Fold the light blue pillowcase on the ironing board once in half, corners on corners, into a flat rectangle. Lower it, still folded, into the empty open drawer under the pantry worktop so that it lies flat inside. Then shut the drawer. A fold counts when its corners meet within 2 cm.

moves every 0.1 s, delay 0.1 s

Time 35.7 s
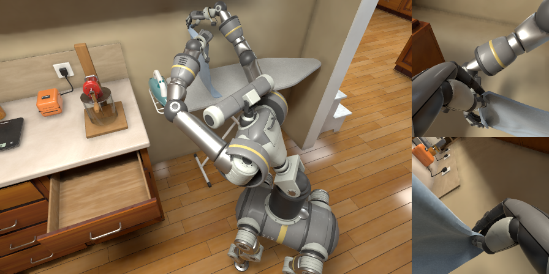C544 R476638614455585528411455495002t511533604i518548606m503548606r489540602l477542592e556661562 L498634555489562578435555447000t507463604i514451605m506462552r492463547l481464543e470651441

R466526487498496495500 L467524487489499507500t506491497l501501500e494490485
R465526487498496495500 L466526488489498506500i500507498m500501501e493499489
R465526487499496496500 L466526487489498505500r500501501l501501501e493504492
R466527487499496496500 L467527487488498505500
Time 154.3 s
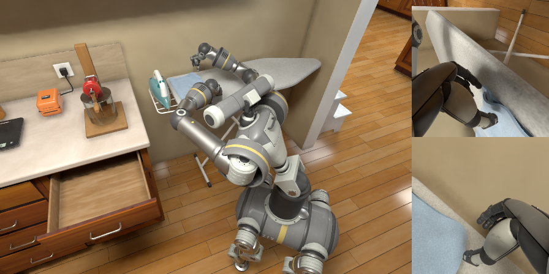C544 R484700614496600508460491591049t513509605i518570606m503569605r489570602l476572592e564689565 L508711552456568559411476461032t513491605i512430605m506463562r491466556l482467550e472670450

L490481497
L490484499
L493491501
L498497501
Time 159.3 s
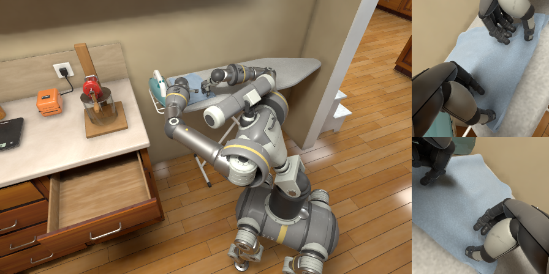C544 R499716562498600503448496585026t512516605i518554606m503555605r490550603l477556592e588686564 L472716547500600504498504400019t512485605i512444606m506463562r491466556l482467550e467678445

Rt500507500i500494499m500495500l500494500 Li501508499
Rt500508500m501495500 L500503501t501489498i502509497
Rt500509500m501495500 Lt502476494i504520492m500500498r500500498l500500498
Rt500509500 Lt503465488i505527485m500500497l501500498
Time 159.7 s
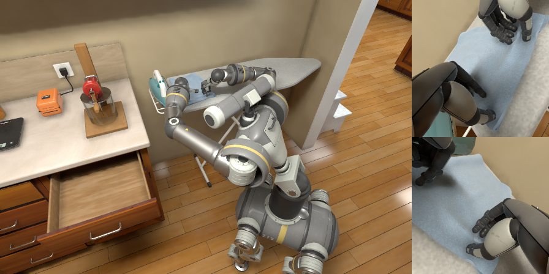C544 R499716562498600503448496585017t512520605i518549605m503550606r490548602l477550592e588686564 L472716547500600504498504400007t513479604i515455604m506463562r491466555l482467550e467678445

Rt501511498i499496499m500497499r500498500l500498500 Lt503469488i504524486r500500497
Rt502524492i499489496m500493497r500494500l500495500 Lm500500497l501499498
R500503501t504533485i499483493m500490495r500493500l500493500 Lt503475489i503521488m500500497r500500498
Lt503474488i504522487r500500498l500500498
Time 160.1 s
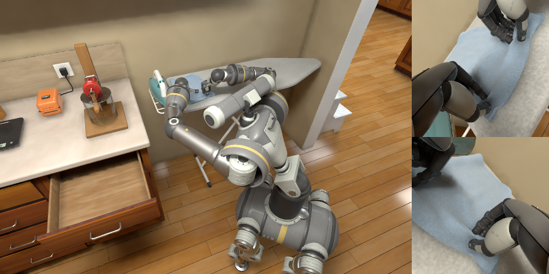C544 R499716562498600503448496585006t512528604i518546605m503548605r489545602l476547592e588686564 L472716547500600504498504400000t513472603i515459602m506463558r491466553l482467547e467678445

Rt503526488r500497500 Lm500500497r500500498l500500498
Ri497487494m501493497 Lt504472487i505524485r500500498
Rt503522490i496488495 Lm500500498r500500498l500500498
Rt503523490i496487495m501492497r500498500 Li505524485m500500498r500499498l500499498
R500501500t504528486i497484493m500491496l500499500 L499501500t504471487i505525485r500499498
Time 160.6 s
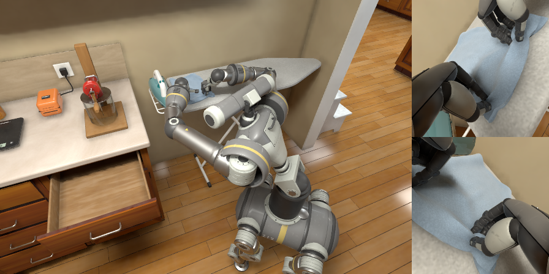C544 R499716562498600503448496585003t512530604i519545605m504547605r489541602l476542592e588686564 L472716547500600504498504400000t513472603i515459603m506463555r492466550l482467545e467678445

R500499501t505529485i499482492m500490496 L499499500t504471486m500499498
R500493502t505530485 L498493501t504470486i505526484r500499499l500499499
R500486502i499482492r500498500l501499500 L498486502t504469485r500499499
R499480503t505531484i498482491m501490495 L499480503t504468485i505526483e503486503
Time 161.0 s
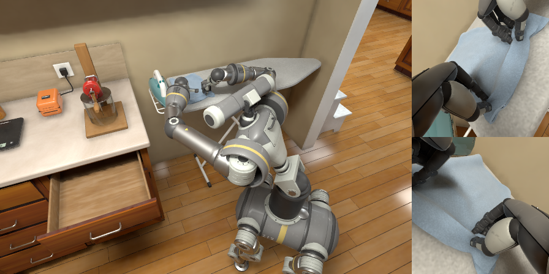C544 R499714563498600503448496585003t512530604i518545605m503545605r489540602l476541592e588686564 L472715548500600504498504400000t512473604i515461604m506462553r492465548l482465543e467677445

R498478503i498481491l500499500 L498477503r500499499
R498480503 L498479503
R499482503t505531484m503490496 L499483502t504467484i505527482e505488503
R500489502 L500490501e503490501
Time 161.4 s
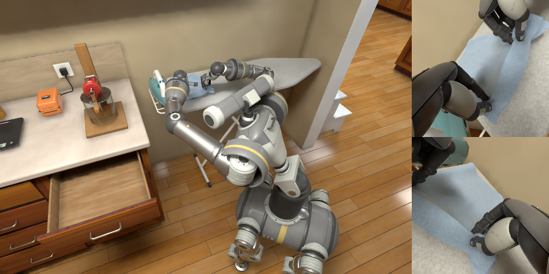C544 R498705564498600503448496585002t512530604i518544606m501544605r489539603l477540592e585686565 L471705549500600504498504400000t512473604i515461604m506462553r492464547l482465543e468672447

hold
R499501500i497481491 L499501500i506527482
Rt504532484m500490495
hold
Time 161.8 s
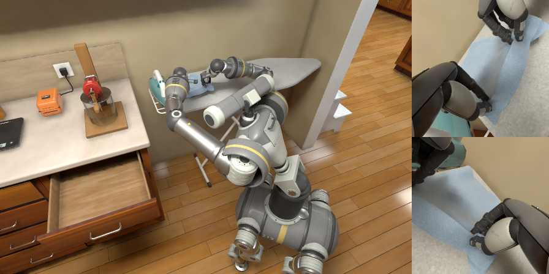C544 R498702564498600503448496585002t513530604i519544606m505545606r489539603l476540592e584686565 L471703549500600504498504400000t512474604i515461604m506462553r492464547l482465543e469669447

Rt504532483i497481491 L500500500t504466484
Rt504532483i497480491m499489495
hold
Ri497479490m500489494
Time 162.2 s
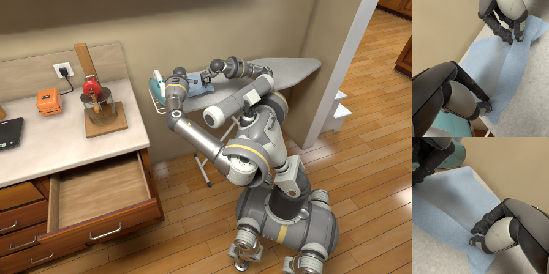C544 R498702564498600503448496585002t513531604i518544606m504545606r489538603l476540592e584686565 L471703549500600504498504400000t512474605i515461604m506462552r492464547l482465543e469669447

Rt505533483
Ri498479490m503489495
hold
R499495502m500488494 L499495503501501500500
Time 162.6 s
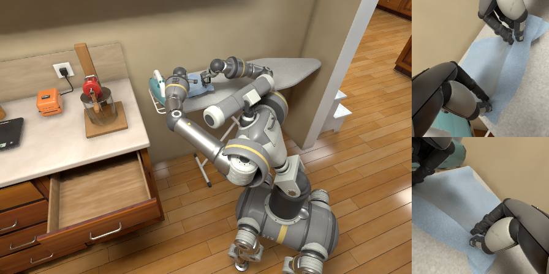C544 R498702564498600503448496585001t513530605i519544606m504544606r489538603l476540592e584686565 L471702549500600504498504400000t512474605i515461604m506462552r492464547l482465543e469669447

R497486505502500501500 L498486507503501500500
R495476508504499502500t503534482m497489494 L497476511506502500500e506486504
R494467510505499503500 L496466514509502500500e508483505
R494460510506498504500 L495459512510501500500t504466483i506528481e508482503
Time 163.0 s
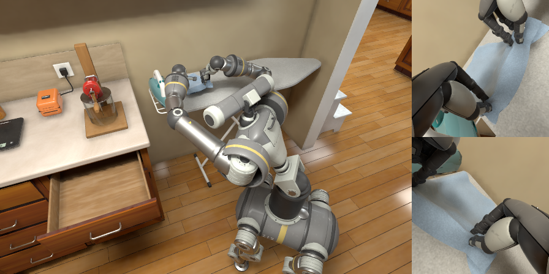C544 R497696567496600506447493585001t514530605i519544606m507544606r489538603l476540592e581686565 L470697552500600509496509400000t512474605i515461604m506462553r492464547l482465543e471666448

R494456509507498505500 L496456508510501499500e506479499
R494455508508498505500 L497454505511500499500
R494455507508497505500 L496454503512498500500
R496455505509496506500e486488500 L496455502512497500500t505464483
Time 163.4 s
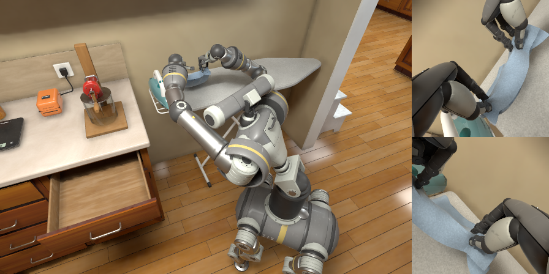C544 R494677571489598516446480582001t514530605i519544606m507544606r489538603l476540592e574684566 L469677557501597524495524403000t512474605i515461604m506462552r492464547l482465543e474658448

R498455504509496506500e489486500 L498455500511496500500
R499461503508497506500 L500461500509496500500e500493496
R498470501506497505500 L499471500508496499500i507529480e498499499
R498481501504498503500 L499482500505497499500i507530479e498501499
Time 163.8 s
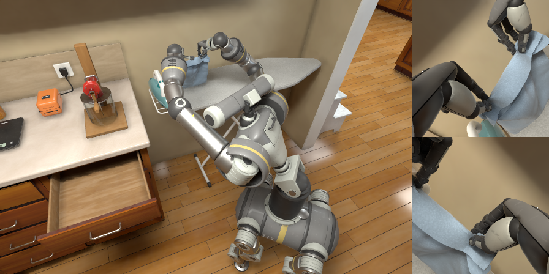C544 R492656573479593528444464575001t514531605i519544606m507544607r489538603l476540592e568678566 L467656558499591541501541409000t512472605i515460604m506462552r492464547l482465543e473653446

L500491500
R500498500501500501500 L501498500501500500500
hold
hold
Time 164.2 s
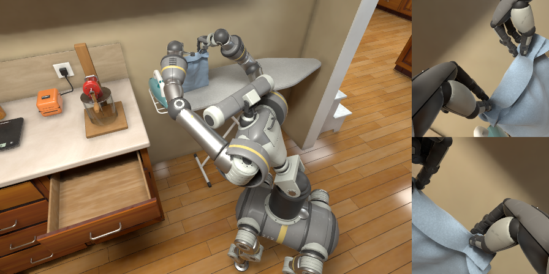C544 R492653574476592531444461573001t514531605i519544606m507544607r489538603l476540592e567678566 L467652558499590544503544410000t512472605i515460604m506462552r492464547l482465543e473653446

hold
hold
hold
hold
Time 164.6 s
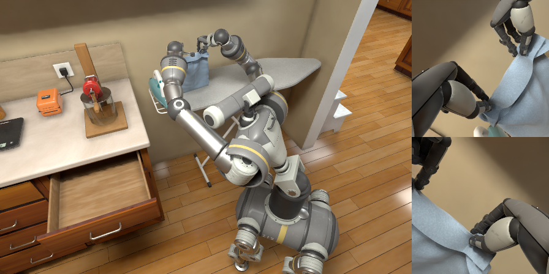C544 R492653574476592531444461573001t514531605i519544606m507544607r489538603l476540592e567678566 L467653558499590544503544410000t512472605i515460604m506462552r492464547l482465543e473653445

hold
hold
hold
hold
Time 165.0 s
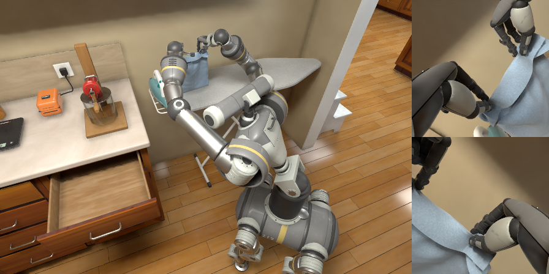C544 R492653574476592531444461573001t514531605i519544606m507544607r489538603l476540592e567678566 L467653558499590544503544410000t512472605i515460604m506462552r492464547l482465543e473653445

hold
hold
hold
hold
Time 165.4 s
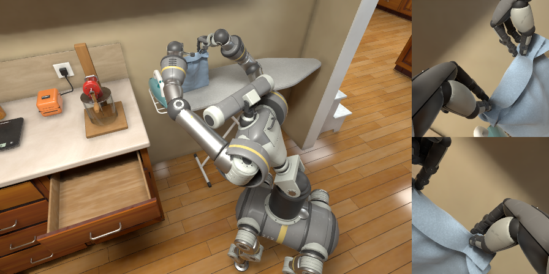C544 R492653574476592531444461573001t514531605i519544606m507544607r489538603l476540592e567678566 L467653558499590544503544410000t512472605i515460604m506462552r492464547l482465543e473653445

hold
hold
hold
hold
R500497490501498501500 L500497489501498500500e491492485
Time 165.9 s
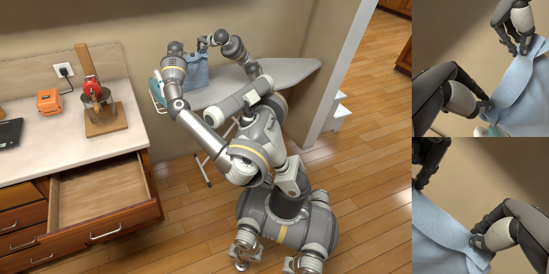C544 R492653574476592531444461573001t514531605i519544606m507544607r489538603l476540592e567678566 L467653558499590544503544410000t512472605i515460604m506462552r492464547l482465543e473653445

R499494479502496502500 L501493476502495501500
R498490468502494502500 L501490462503492501500
R497490462503492502500e492490499 L502490454503491500500
R494489456503490503500e494482498 L500490448504490500500
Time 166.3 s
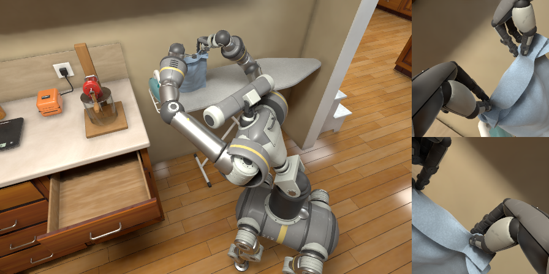C544 R491650565472591531441458569001t514531605i519545606m507544607r489538603l476540592e564677566 L468650548494588546508547412000t512472605i515460604m506462552r492464547l482465543e466648433

R492488452503489503500e493479498 L500489443504489500500e483492446
R490490450503488503500e488479496 L500490441503488500500e482509455
R487493451502488503500e484480495 L496493443502488500500e483517460
R484495451502488503500e477484494 L492495443502487500500
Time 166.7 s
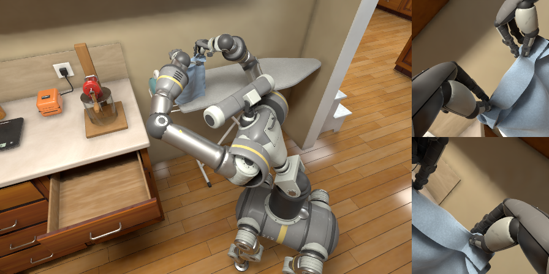C544 R487645545463588531432452556000t515531605i519545606m507544607r489538603l476540592e561668564 L467645524485585550523552418000t512472605i515460604m506462552r492464547l482465543e458646410

R482496449502487503500e470487491 L490496442502487500500
R479497449501487502500e465490489 L488497443501487500500e494512459
R475500451501487502500e462493487 L485501445500486500500
R469503453501487502500e461496485 L481504446499486500500
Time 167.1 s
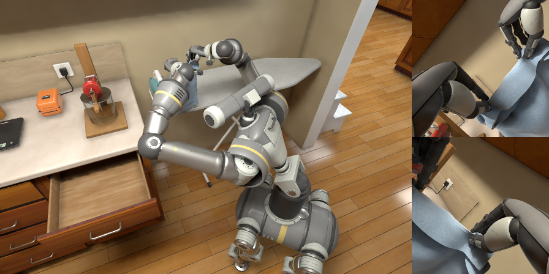C544 R478643519453585524424448539000t516532605i519545606m507544606r489538603l476540592e543661559 L462643495474583549540555427000t511472605i515460604m506462552r492464547l482465543e454651386

R469501452501486501500e462495482 L482501445499486500500
R470500451500485501500e464497481 L484500445499486500500
R468502453500486501500e465500480 L482502447499486499500
R466504454500486501500e467501478 L481504449499486499500e508513464
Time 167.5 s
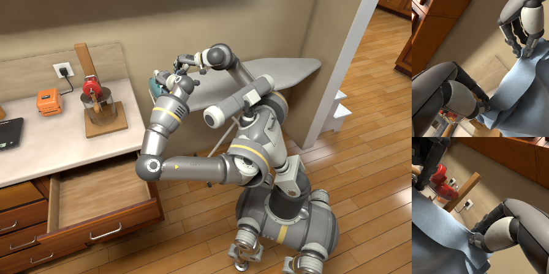C544 R466644500448584516419446524000t516532605i519546607m507543606r489538603l476540592e531660553 L454644473465583543553555436000t511472605i515460604m506462552r492464547l482465543e456653371

R467504453500485501500e469502478 L482503448499486499500e508518469
R469503452500484502500e470504477 L484503449499485499500e512513468
R470505451499484502500e472506476 L485504450498484499500
R472506451499483502500e474508476 L488505450499483499500
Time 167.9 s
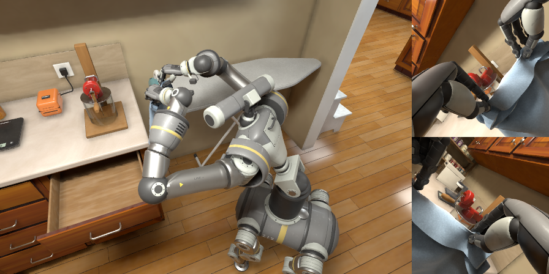C544 R450646479445584504417445505000t517532605i519546607m507542606r489538603l476540592e516660542 L446646450458584533567554449000t511472605i515461604m506462552r492464547l482465543e461659355

R474508450500482502500e476511477 L491507451499482499500
R475512451500480502500e478515477 L493512453499480499500i507529480
R475515451499479503500e480518478 L495515454499479498500
R476519452499480503500e481519477 L495518455499480498500
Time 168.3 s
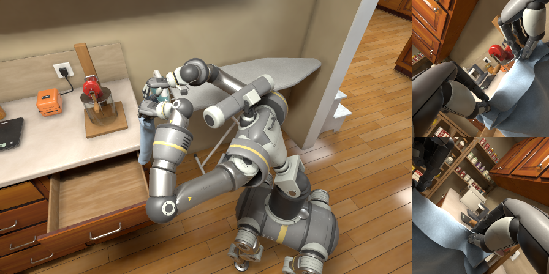C544 R437650453445582486421443479000t518532605i519546607m507542605r489538603l476540592e503667529 L441650425451586517581552472000t510472605i515461604m506462552r492464547l482465543e470662339

R475521453499484502500e481519474 L492521456499484499500
R472523456498490502500e481517469 L484523458499490499500
R468523459498496503500t499532483e482516466 L475522461
R461522467498499503500e484514465 L464521468499499499500
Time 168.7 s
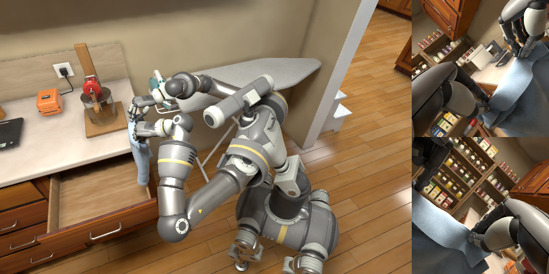C544 R427659434447580474428440465000t518532604i518546607m506541605r489538603l476540592e497672519 L437658407450586507586550488000t510472605i515461604m506462552r492464547l482465543e478668330

R455522475498500503500e488505468 L456521474
R452522481498501503500e492492472 L452521481
R453520484499502503500e493483471 L452521483
R453522487499502503500e494483468 L452522486500501500500
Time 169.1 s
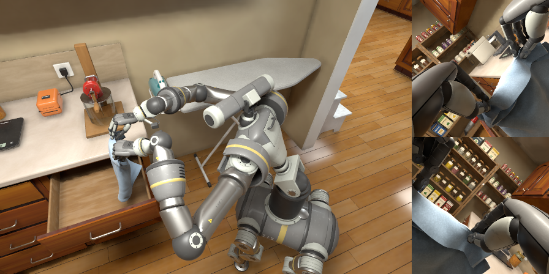C544 R407668422443577471431437466000t518532604i518546607m507541605r489538603l476540592e491674505 L419668395451587505586549488000t510472605i515461604m506462552r492464547l482465543e487674323

R454525491e494493463 L452525489501501499500
R459530494499501502500e495508462 L457531492501501499500
R468535495499502502500e496519465 L466537494500501499500
R484542498e498526483 L483542498500500497500
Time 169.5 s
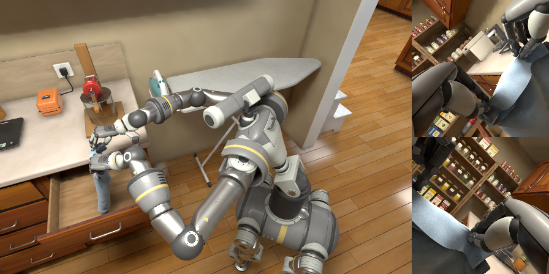C544 R388680417441575472432434467000t518532604i518546607m507541605r489538603l476540592e488671489 L398680390453588507587548488000t510472605i515461604m506462552r492464547l482465543e486676324

R499546503500501499500 L500545502499500496500t507465482
R511542507501501497500 L512542506499501494500
R518536507502501495500 L518537508499502493500i507529480
R523531509504502492500 L523532510499503492500
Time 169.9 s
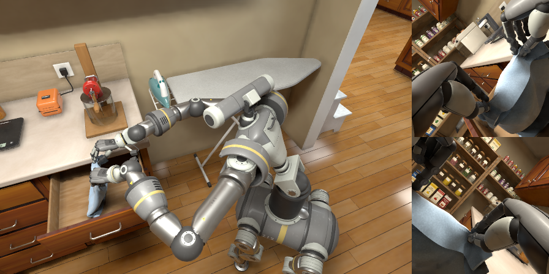C544 R386699418441576473430435468000t518532604i518546607m507541605r489538603l476540592e488684487 L396699390459591506590542486000t510472605i515461604m506462552r492464547l482465543e486679323

R526527511505502490500 L527527511499503492500
R528524511504502490500e504500524 L528524511498503492500
R528522511504502490500e504499522 L527523512498503491500
R526521511504501490500e504500519 L526521511498502491500
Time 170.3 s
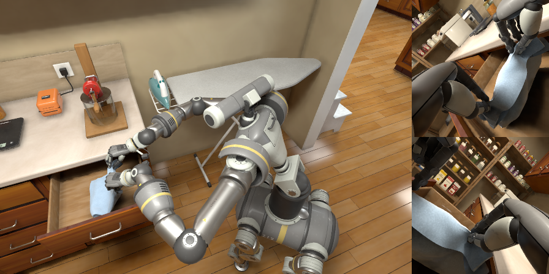C544 R397712422451585479422447467000t518532605i518546607m507541605r489538603l476540592e490688498 L408712395470595505593530482000t510472605i515461604m506462552r492464547l482465543e488680322

R525519510504500491500 L525519511498502491500
R524516509504501491500 L523516510499501492500
R522514509503501492500e504505513 L522514510499501492500
R520512508503500493500e504506512 L521512509498501493500
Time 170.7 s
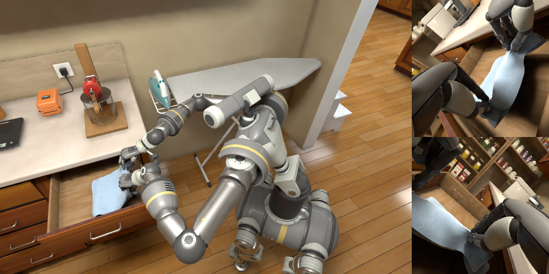C544 R409721427463592486415460466000t518532605i518546607m507541605r489538603l476540592e491688506 L419720399483598504596518479000t510473605i515461604m506462552r492464547l482465543e487680322

R517510507502500494500e503502510 L517510508498501494500
R510505504501500496500e502499505 L510506504
L503502501500500498500
L500500500500500499500
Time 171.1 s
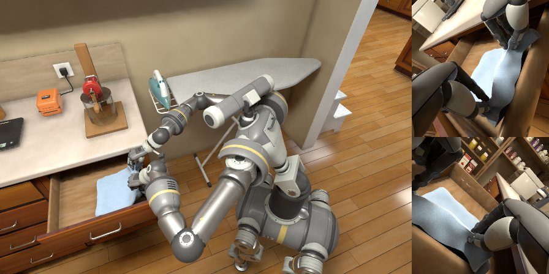C544 R416725430471595488412469465000t518532605i518546607m506541605r489538603l476540592e493690510 L427725403491600502597509477000t510473605i515461604m506462552r492464547l482465543e486681323

hold
hold
hold
hold
hold
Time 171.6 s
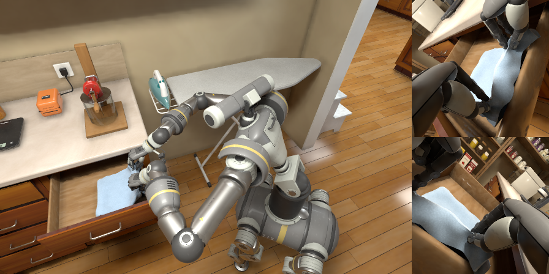C544 R416725430471595488412469465000t518532605i518546607m506541605r489538603l476540592e493690510 L427725403492600502597508477000t510473605i515461604m506462552r492464547l482465543e486681323

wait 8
R493494496499500502500 L493494496500500503500
R484488493498500505500 L484488492501499505500
R477482490498500507500 L477482489502499507500
R473478488497499509500 L473478488502499509500
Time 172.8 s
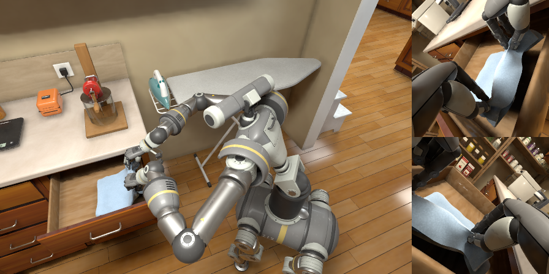C544 R411721428467593487413464465000t518532605i518546607m506541605r489538603l476540592e492689508 L422721400487599503597514478000t510473605i515461604m506462552r492464547l482465543e487681323

R471475487496499510500 L472475487502498510500
R471474488495499510500 L472473487502497510500
R472474488495498511500e495493479 L471473487502497510500
R472474488496498511500e495492478 L472474487502497510500
